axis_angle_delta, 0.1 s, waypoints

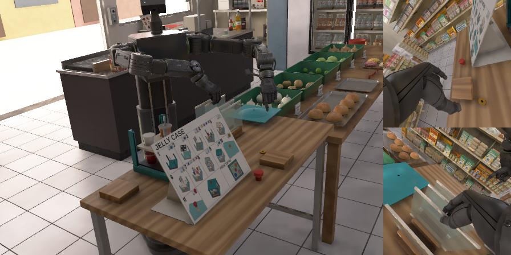R 336 176 183, -17 13 -98, 73 68 -3, 0, tips 13 32 104, 18 46 106, 3 44 105, -11 40 103, -24 41 92. L 654 259 228, 0 0 -100, -91 42 0, 43, tips 13 -1 104, 13 -77 105, 5 -36 62, -9 -34 56, -18 -33 50. Base. Camera 1938 -617 763, -86 35 -37, 40 91 -8

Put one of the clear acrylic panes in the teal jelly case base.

right position: 3.5 -3.8 10.7; rotation: -0.10 0.04 0.99 0.2; gripper: 0.0; thumb: 0.0 1.0 -0.3; index: -0.1 -0.7 -0.3; middle: 0.0 -0.1 -0.1; ring: 0.0 -0.2 -0.1; little: 0.0 0.1 0.0
left position: 0.0 -0.1 0.0; rotation: 0.69 0.68 -0.25 0.2; gripper: 4.3; thumb: 0.0 0.0 0.0; index: 0.0 0.0 0.0; middle: 0.0 0.0 0.0; ring: 0.0 0.0 0.0; little: 0.0 0.0 0.0
base: 0.0 0.0 0.0
